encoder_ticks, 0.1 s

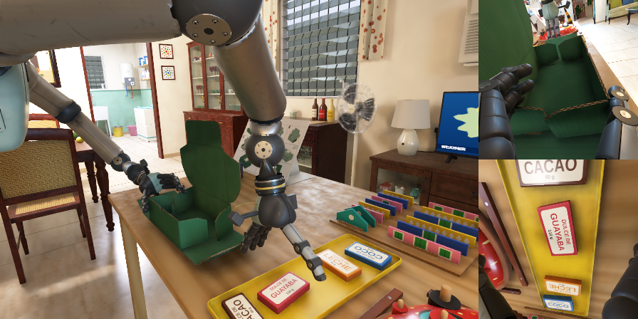R joints 95 52 -121 98 -72 -9 49, 488 -398 68, -1 -21 -98, 5 98 -21, 126, tips 0 -102 125, 23 102 129, 0 101 129, -23 101 129. L joints 48 57 -101 94 10 43 118, 437 85 82, 12 -99 -11, -94 -7 -32, 104, tips 0 81 143, 23 -42 147, 0 -41 146, -23 -57 145. Torso joints 766. Base. Camera 151 -751 411, 55 80 -25, 82 -58 -4
3128,2643,666,3166,1234,1947,2603,126,0,-102,125,23,102,129,0,101,129,-23,101,129,2592,2691,895,3122,2163,2536,3388,104,0,81,143,23,-42,147,0,-41,146,-23,-57,145,766,0,0,2048

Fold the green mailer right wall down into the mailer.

3110,2594,697,3192,1201,1952,2734,126,0,-103,125,23,102,129,0,102,129,-23,102,128,2580,2687,900,3106,2161,2543,3419,89,0,76,145,23,-43,147,0,-41,146,-23,-43,147,765,0,0,2048
